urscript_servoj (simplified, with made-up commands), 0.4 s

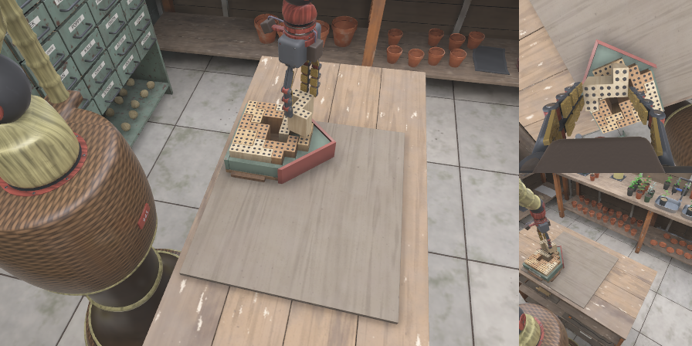R joints -28 17 29 90 0 43 53, 547 272 1040, 1 1 -100, -44 -90 -1, 80. Torso joints 320. Base. Camera 605 -425 1646, -15 60 -78, 98 16 -6
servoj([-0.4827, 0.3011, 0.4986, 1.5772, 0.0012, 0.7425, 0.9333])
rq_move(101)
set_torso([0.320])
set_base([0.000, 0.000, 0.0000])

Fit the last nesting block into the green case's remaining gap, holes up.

servoj([-0.5149, 0.1869, 0.5481, 1.7217, 0.0065, 0.6804, 0.6038])
rq_move(120)
set_base([0.000, 0.000, 0.0001])
